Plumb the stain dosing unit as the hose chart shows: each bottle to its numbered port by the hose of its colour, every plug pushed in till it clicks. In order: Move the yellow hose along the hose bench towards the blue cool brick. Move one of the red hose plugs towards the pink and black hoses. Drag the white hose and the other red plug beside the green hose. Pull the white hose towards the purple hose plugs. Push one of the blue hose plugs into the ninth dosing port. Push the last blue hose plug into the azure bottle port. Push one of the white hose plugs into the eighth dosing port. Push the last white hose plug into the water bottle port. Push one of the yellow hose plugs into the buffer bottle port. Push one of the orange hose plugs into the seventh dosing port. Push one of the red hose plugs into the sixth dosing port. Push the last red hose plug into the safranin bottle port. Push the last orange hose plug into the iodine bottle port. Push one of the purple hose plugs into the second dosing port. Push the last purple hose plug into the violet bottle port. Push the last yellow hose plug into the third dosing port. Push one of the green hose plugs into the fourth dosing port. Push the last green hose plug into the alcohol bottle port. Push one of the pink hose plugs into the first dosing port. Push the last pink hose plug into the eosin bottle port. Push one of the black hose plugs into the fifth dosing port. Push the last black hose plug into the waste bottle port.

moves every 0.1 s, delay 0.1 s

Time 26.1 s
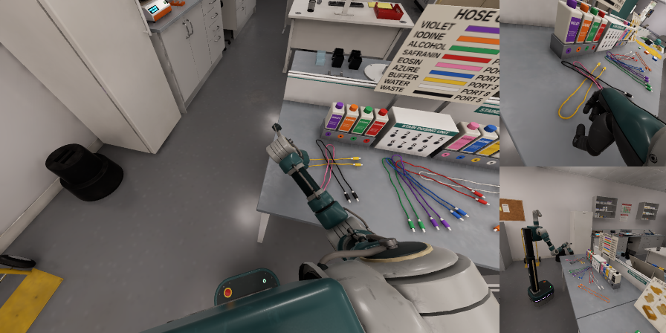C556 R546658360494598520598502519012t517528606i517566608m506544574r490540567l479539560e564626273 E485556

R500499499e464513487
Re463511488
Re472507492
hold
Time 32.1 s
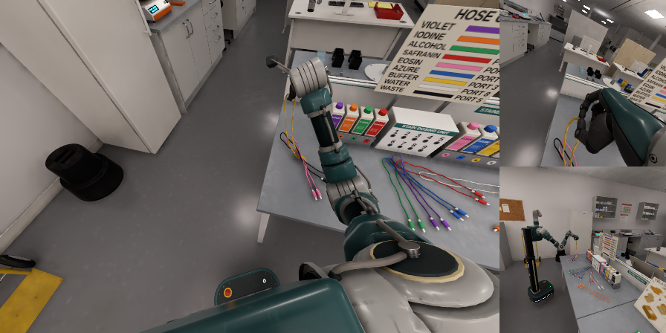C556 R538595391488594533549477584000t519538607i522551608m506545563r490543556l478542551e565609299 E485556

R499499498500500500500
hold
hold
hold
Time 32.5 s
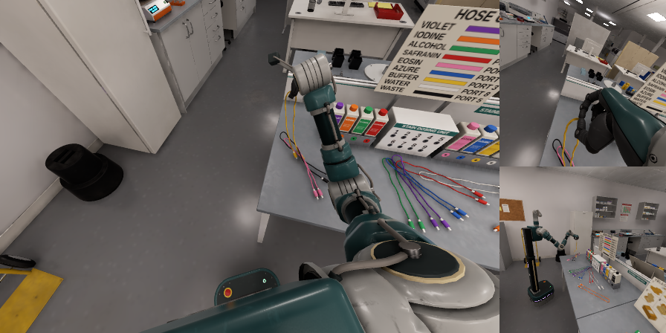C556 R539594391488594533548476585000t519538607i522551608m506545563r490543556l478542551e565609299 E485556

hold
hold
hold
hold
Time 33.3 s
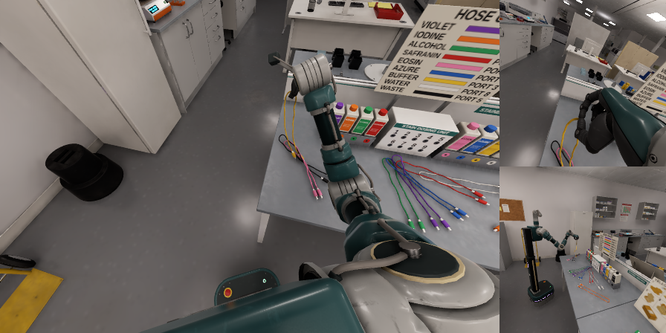C556 R539594392488594533548476585000t519538607i522551608m506545563r490543556l478542551e565609299 E485556

R508485486504498498500
R510481482506497497500
R510481481506497497500
R506480480505496497500
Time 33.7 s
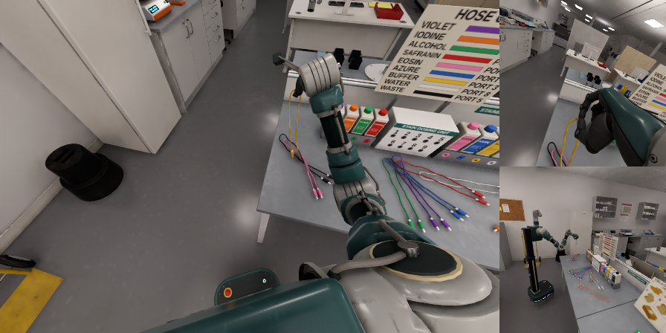C556 R541589388489592537545471584000t519538607i522551608m506545563r490543556l478542551e569609297 E485556

R502481479505496497500
R495482477504496497500e512498494
R490484476503496498500t499511493i499490493
R484485476502495498500t500513492i500489492
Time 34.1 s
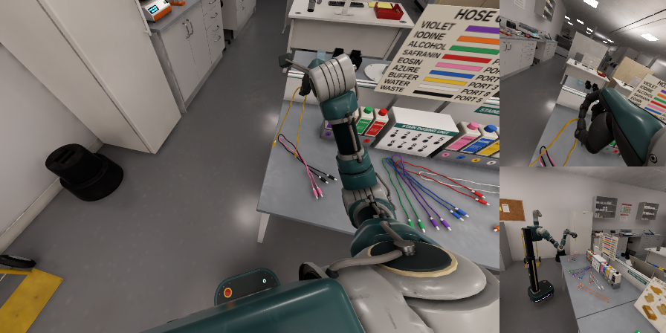C556 R543582380491590543539463584000t519538607i522551608m506545563r490543556l478542551e574609294 E485556

R480487477502495498500t500514491i500487491
R477488478501496498500t501516490i502486490
R479490480501496498500t501515491
R486494487t501510494i502491494m500501499r500500499
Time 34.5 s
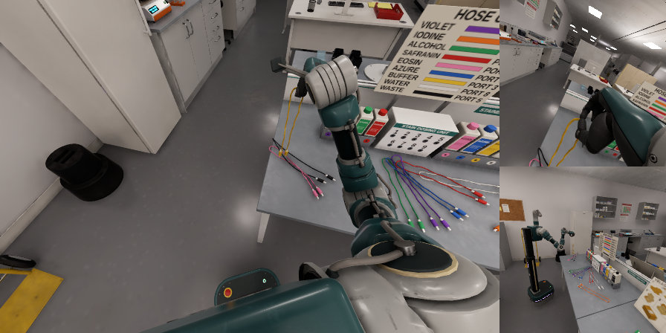C556 R535577371490589545533460585000t518538607i519551608m506545563r490543556l478542551e573608295 E485556

Rt500509495
R499499498
Rm500500501
hold
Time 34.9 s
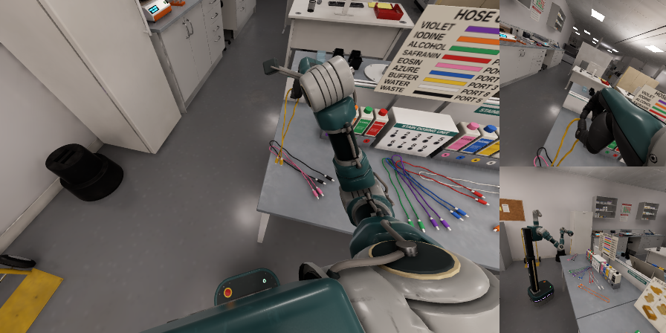C556 R532575368490589545531459586000t518538607i519551608m507546562r490543555l478542550e572608296 E485556

hold
hold
hold
hold
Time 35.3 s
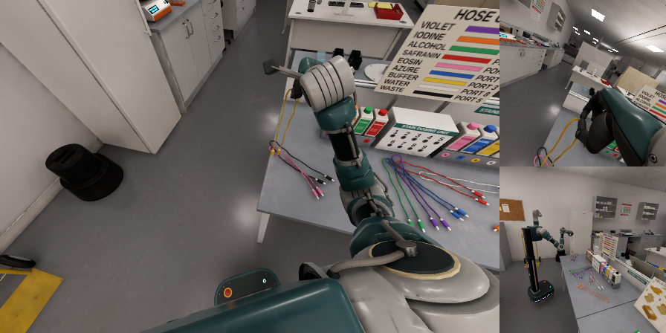C556 R532575368490589545531459586000t518538607i519551608m507546563r490543555l478542550e572608296 E485556

hold
hold
hold
hold
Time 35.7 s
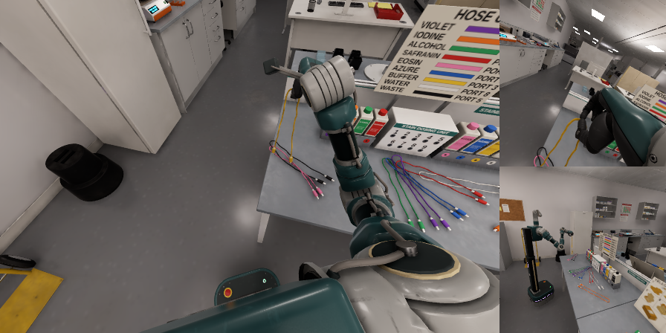C556 R532575368490589545531459586000t518538607i519551608m507546563r490543555l478542550e572608296 E485556

hold
hold
hold
hold
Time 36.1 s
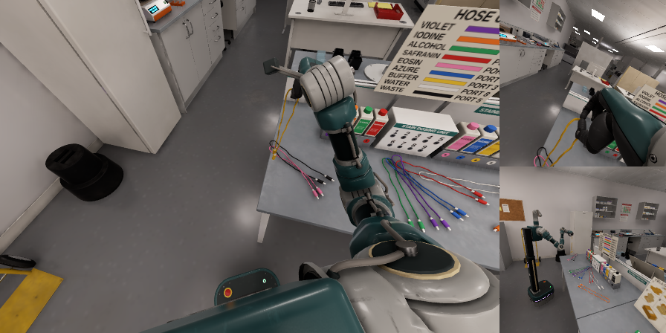C556 R532575368490589545531459586000t518538607i519551608m507546563r490543555l478542550e572608296 E485556

hold
hold
hold
hold
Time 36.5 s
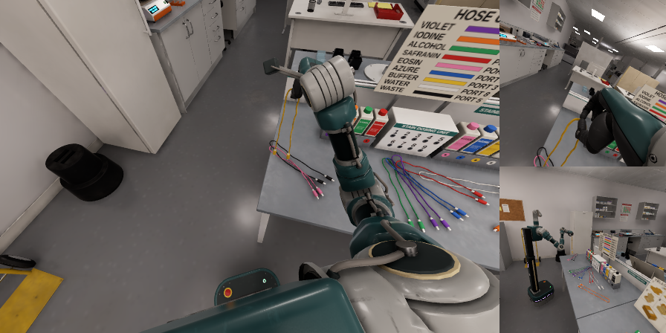C556 R532575368490589545531459586000t518538607i519551608m507546563r490543555l478542550e572608296 E485556

hold
hold
hold
hold
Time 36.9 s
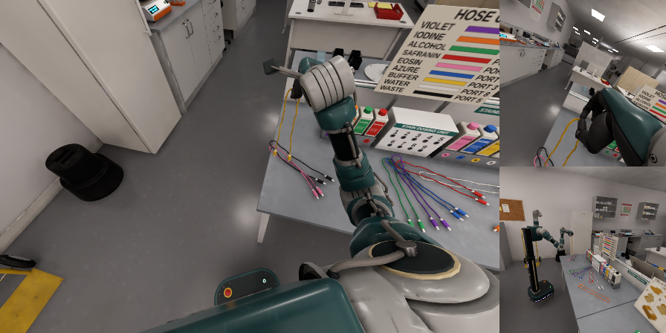C556 R532575368490589545531459586000t518538607i519551608m507546563r490543555l478542550e572608296 E485556

hold
hold
hold
hold
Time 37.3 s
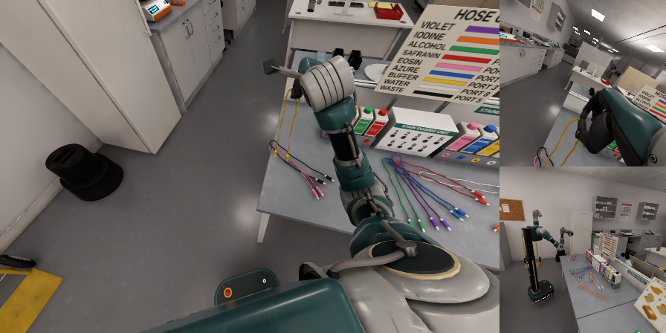C556 R532575368490589545531459586000t518538607i519551608m507546563r490543555l478542550e572608296 E485556

hold
hold
hold
hold
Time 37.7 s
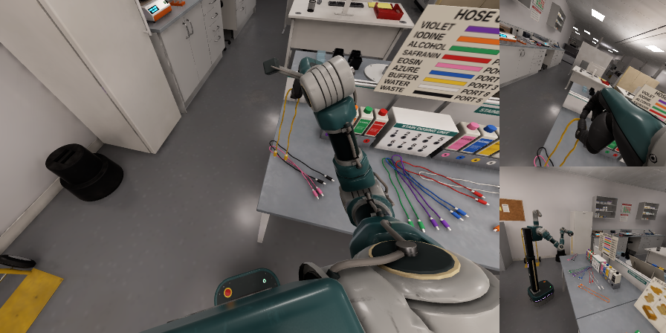C556 R532575368490589545531459586000t518538607i519551608m507546563r490543555l478542550e572608296 E485556

hold
hold
B500497499
B499493497
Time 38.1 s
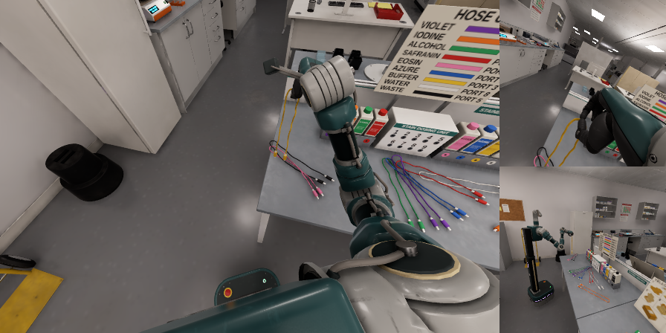C556 R532575368490589545531459586000t518538607i519551608m507546563r490543555l478542550e572608296 E485556

B499489496
B498486494
B498482493
B498478491
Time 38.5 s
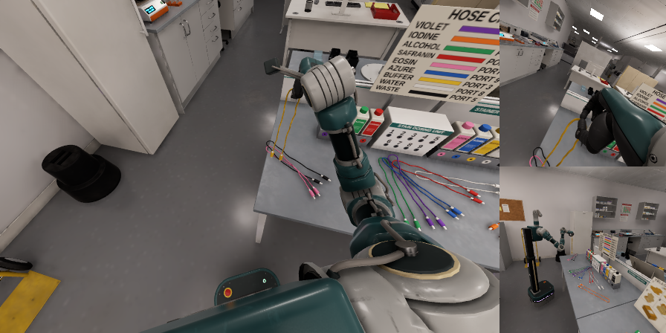C556 R533575368490589545531459586000t518538607i519551608m507546563r490543555l478542550e573608296 E485556

B498475490
B497472489
B496469488
B496465486
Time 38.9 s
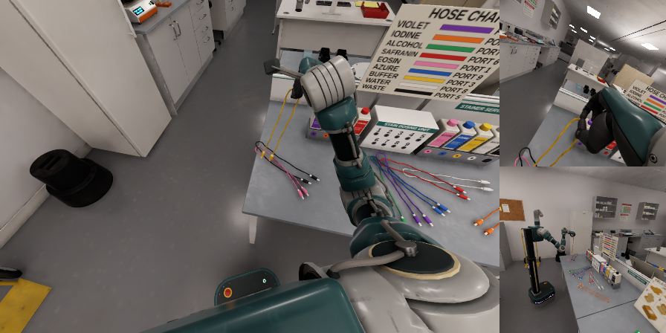C556 R533576368490589545531459586000t518538607i519551608m507546563r490543555l478542550e573608296 E485556

B496462485
B496459484
B495457483
B495455482
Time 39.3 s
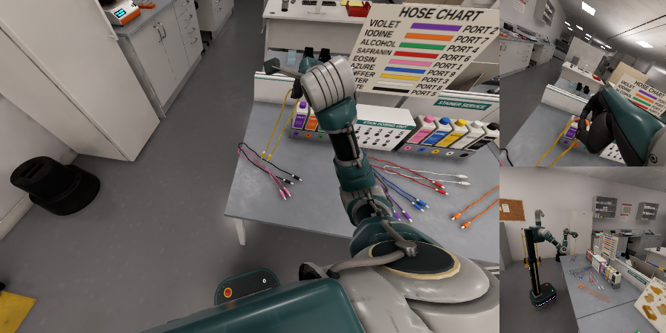C556 R533575368490589545531459586000t518538607i519551608m507546563r490543555l478542550e573608296 E485556

B494453481
B494450480
B494448479
B494446479
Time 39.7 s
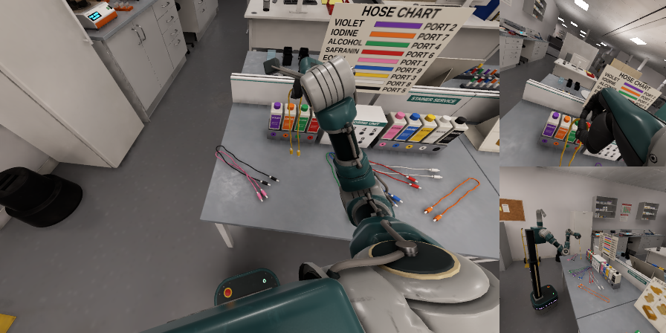C556 R533575368490589545531459586000t518538607i519551608m507546563r490543555l478542550e573608296 E485556

B493445478
B493444478
B493443477
B493443477
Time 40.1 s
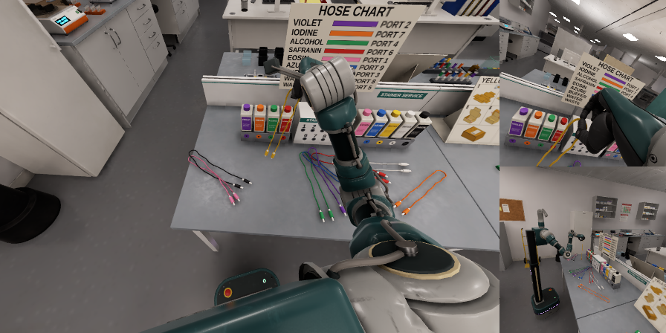C556 R532576368490589545531459586000t518538607i519551608m507546563r490543555l478542550e572608296 E485556

B493442477
B493442477
B493442477
B493442476
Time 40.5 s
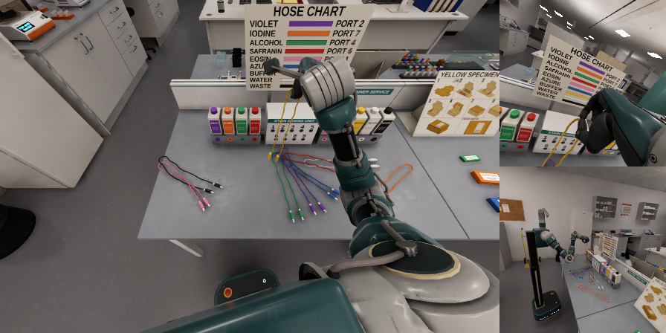C556 R532575368490589545531459586000t518538607i519551608m507546563r490543555l478542550e572608296 E485556

B494442477
B494443477
B493444478
B493446478
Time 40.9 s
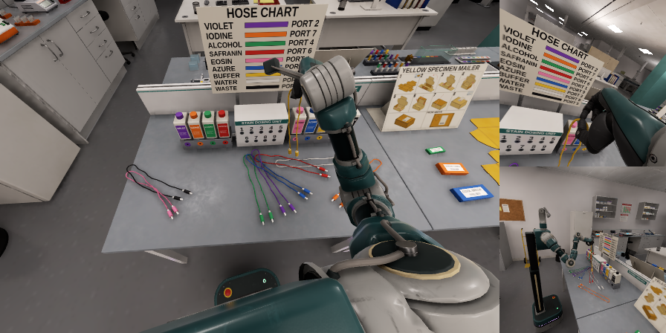C556 R532575368490589545531459586000t518538607i519551608m507546563r490543555l478542550e572608296 E485556

B494447479
B494449479
B494451480
B494453481
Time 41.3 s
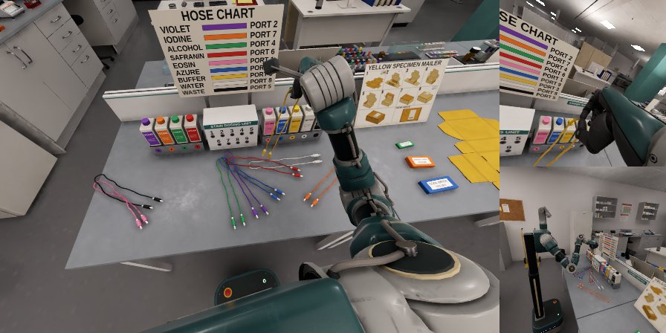C556 R532575368490589545531459586000t518538607i519551608m507546563r490543555l478542550e572608296 E485556

B495455483
B496457484
B496460484
B496463485
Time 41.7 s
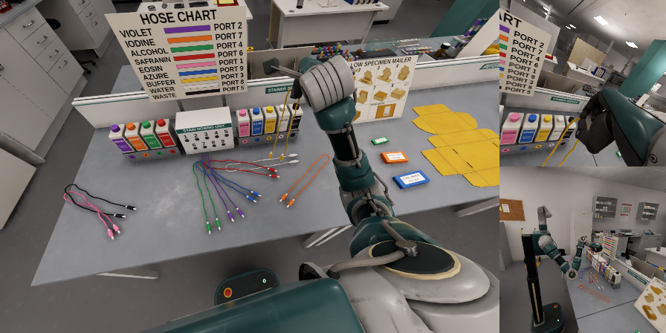C556 R532575368490589545531459586000t518538607i519551608m507546563r490543555l478542550e572608296 E485556

B496466486
B497470488
B497473489
B497476491
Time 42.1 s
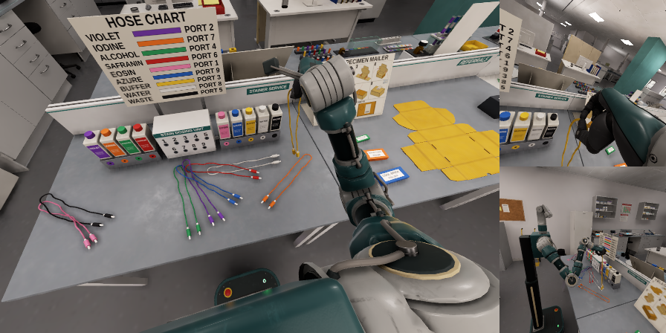C556 R532575368490589545531459586000t518538607i519551608m507546563r490543555l478542550e572608296 E485556

B498479492
B498483493
B499487494
R498499498500500499500 B499491496
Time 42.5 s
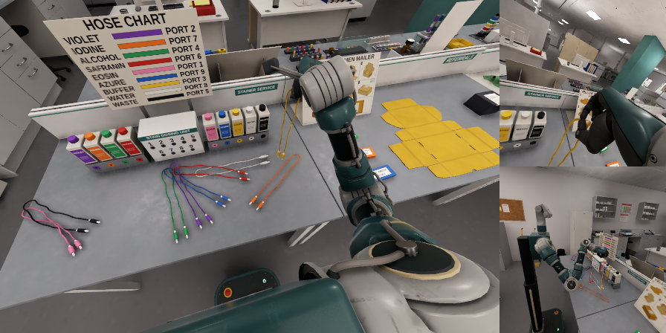C556 R532575368490589545531459586000t518538607i519551608m507546563r490543555l478542550e572608296 E485556

R498499498 B500495498
hold
hold
hold
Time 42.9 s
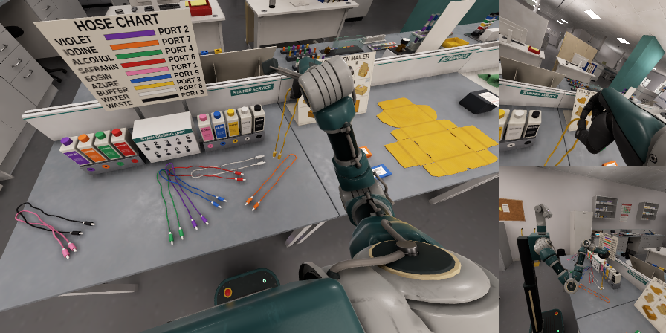C556 R532575368491589545530459586000t518538607i519551608m507546563r490543555l478542550e572608297 E485556

hold
hold
hold
hold
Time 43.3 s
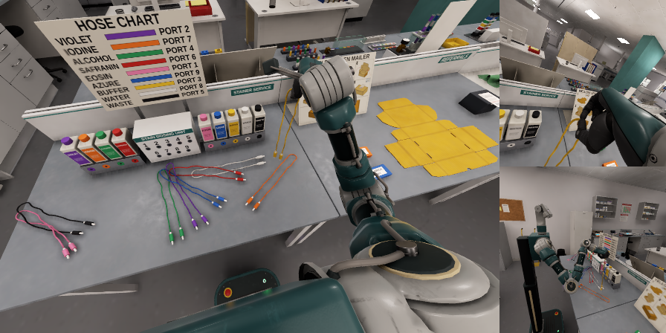C556 R532575368491589545530459586000t518538607i519551608m507546563r490543555l478542550e572608296 E485556

hold
hold
hold
hold
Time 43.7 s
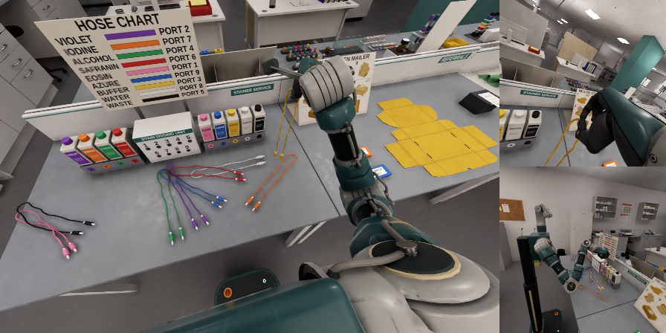C556 R532576368491589545530459586000t518538607i519551608m507546563r490543555l478542550e572608296 E485556

hold
hold
hold
R504503516498494501500
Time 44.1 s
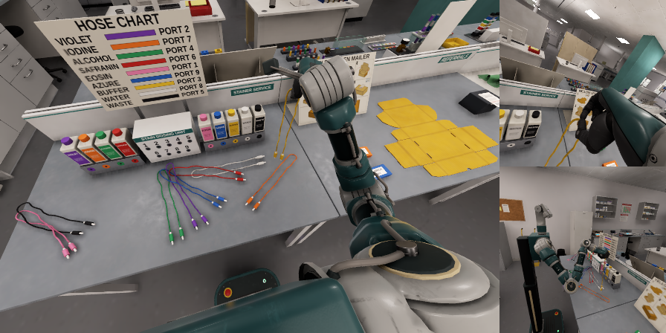C556 R532575368491589545530459586000t518538607i519551608m507546563r490543555l478542550e572608296 E485556

R508508534495487502500
R512511544493484502500t501510494
R512511544493483502500t501512493i502489493
R512510544494483502500t502514491i503488491
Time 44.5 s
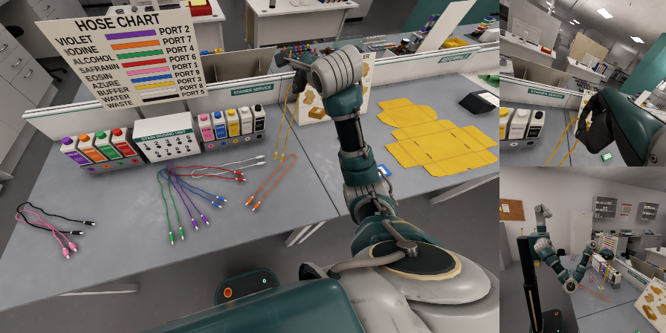C556 R535578379483591538519465592000t518538607i519551608m507546563r490543555l478542550e574606297 E485556

R512510541494483501500t502515490i503486490
R512515528495485500500t502517489i503485489
R512521511497488500500t502518488i504484488
R510523494499491500500i504484487
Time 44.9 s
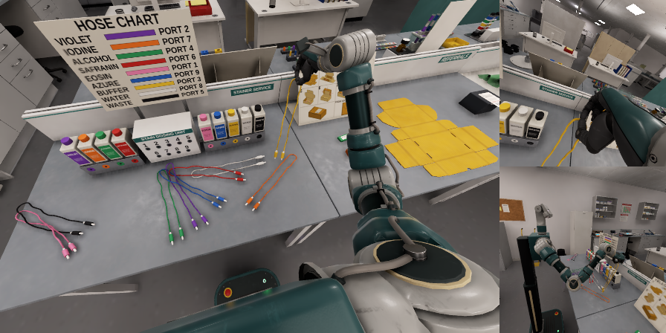C556 R540584394475594524497475597000t518538607i519551608m507546563r490543555l478542550e576600301 E485556

R508521483500494499500
R507521476500496499500t501515491i503487491
R507524473499497499500t501510494i502491494m500500499
R508526471498497499500
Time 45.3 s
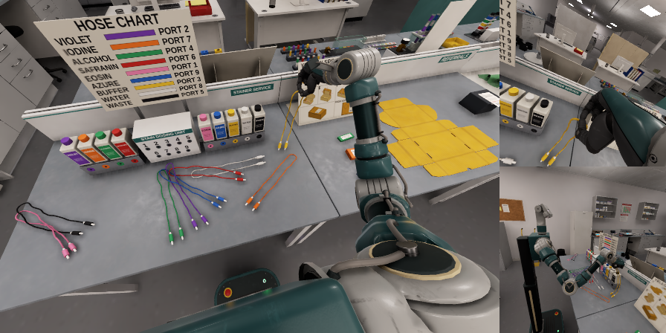C556 R543593390473594520487476596000t518538607i519551608m507546563r490543555l478542550e580604294 E485556

R509527469498497499500
R509529467497497499500
R509530465497497499500t501510494m500500501
R510531465497497498500
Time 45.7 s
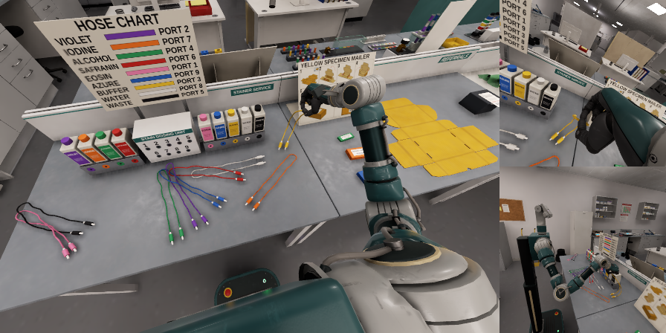C556 R547604377474595517483479596000t518538607i519551608m507546562r490543555l478542550e586610281 E485556

R510531465497497498500e507512463
R510531466496498498500e505511463
R509530466496497499500e504509463
R509530466496497499500
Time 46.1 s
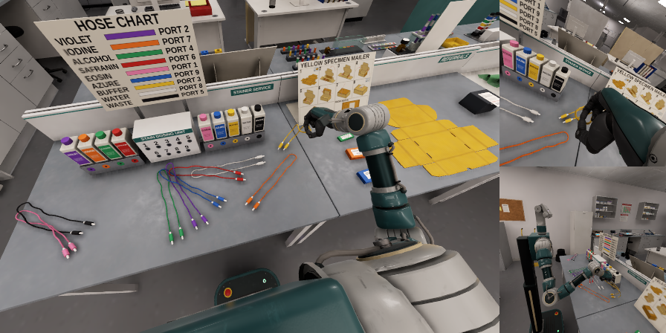C556 R551617364475596512479483596000t518538607i519551608m507546563r490543555l478542550e589615266 E485556

R510532466496497498500
R509532468496497498500
R509533470496497498500
R508533471496497499500
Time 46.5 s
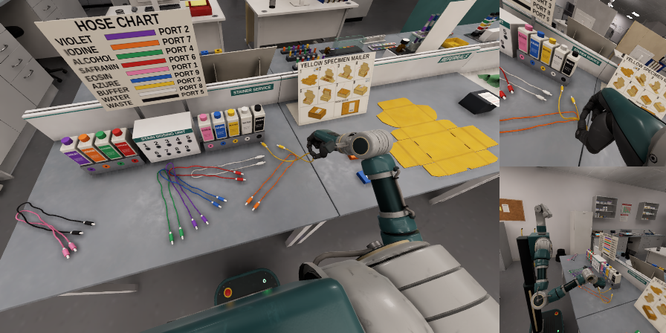C556 R555630351477597506475489596000t518538607i519551608m507546563r490543555l478542550e590617250 E485556

R508534471496497499500
R508534471495497499500
R508534472495498498500
R507534472496498498500
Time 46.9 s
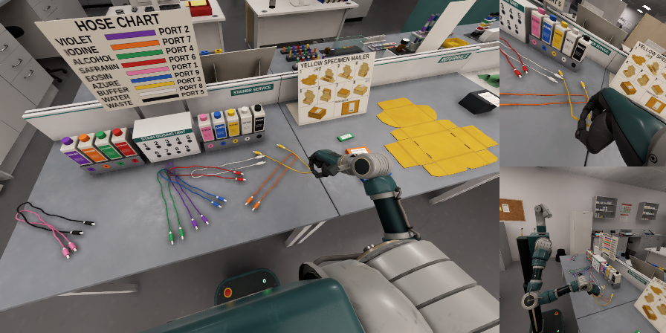C556 R559644339478598499471494595000t518538607i519551608m507546563r490543555l478542550e590617238 E485556

R507533473496497498500
R507530475e495499478
R506527478498499499500e493500481
R505523481
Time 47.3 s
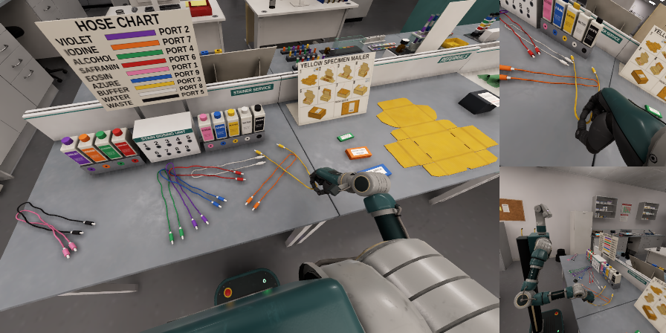C556 R562657328480598493467500595000t518538607i519551608m507546563r490543555l478542550e588617228 E485556

R504519483499499499500
R504517485
R503517486
R503516487
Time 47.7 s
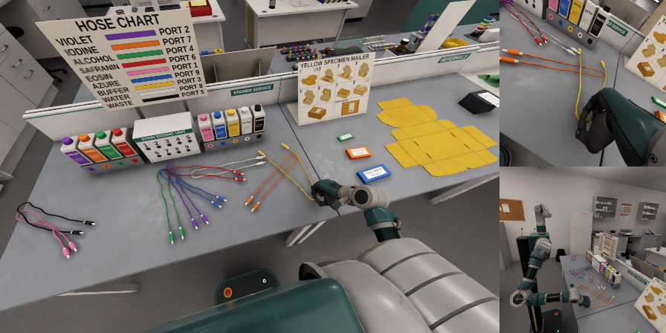C556 R565666321481598492467502594000t518538607i519551608m507546563r490543555l478542550e586616221 E485556

R503515488
R502509492
hold
hold
